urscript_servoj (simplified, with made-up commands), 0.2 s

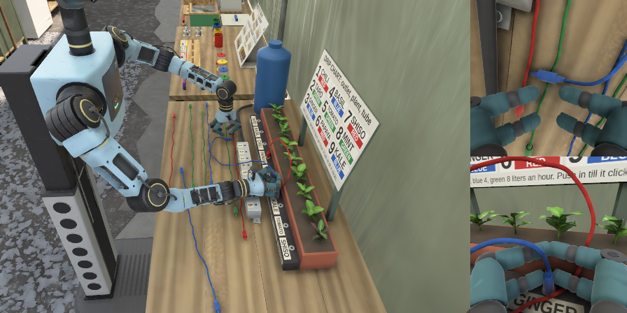R joints 30 13 -60 54 82 34 49, 656 -67 77, 97 25 0, 25 -97 0, 0, tips 19 -3 110, 19 6 110, -19 11 108, -19 -11 107. L joints 43 50 -62 85 62 -77 45, 479 299 18, -1 0 -100, -97 -25 0, 19, tips 18 18 109, 19 -17 108, -19 -17 108, -19 17 108. Torso joints 789. Base. Camera 376 -958 926, 9 77 -63, 100 -9 3
right: servoj([0.5279, 0.2207, -1.0480, 0.9447, 1.4288, 0.5909, 0.8590])
right: rq_move(255)
right: set_thumb([0.019, -0.003, 0.110])
right: set_index([0.019, 0.006, 0.110])
right: set_middle([-0.019, 0.011, 0.108])
right: set_ring([-0.019, -0.011, 0.107])
left: servoj([0.7444, 0.8642, -1.0876, 1.4819, 1.0795, -1.3493, 0.7923])
left: rq_move(212)
left: set_thumb([0.018, 0.018, 0.109])
left: set_index([0.019, -0.017, 0.108])
left: set_middle([-0.019, -0.017, 0.108])
left: set_ring([-0.019, 0.017, 0.108])
set_torso([0.789])
set_base([0.000, 0.000, 0.0000])

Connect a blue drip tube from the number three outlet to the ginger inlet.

right: servoj([0.5241, 0.2229, -1.0486, 0.9502, 1.4274, 0.5955, 0.8589])
right: set_thumb([0.019, 0.009, 0.099])
right: set_index([0.019, -0.012, 0.092])
right: set_middle([-0.019, -0.005, 0.095])
right: set_ring([-0.019, 0.003, 0.095])
left: servoj([0.7650, 0.8854, -1.1221, 1.5323, 1.0923, -1.3522, 0.5030])
left: rq_move(211)
left: set_thumb([0.018, 0.018, 0.110])
left: set_index([0.019, -0.018, 0.109])
left: set_middle([-0.019, -0.018, 0.109])
left: set_ring([-0.019, 0.017, 0.109])
set_base([0.000, 0.000, -0.0001])
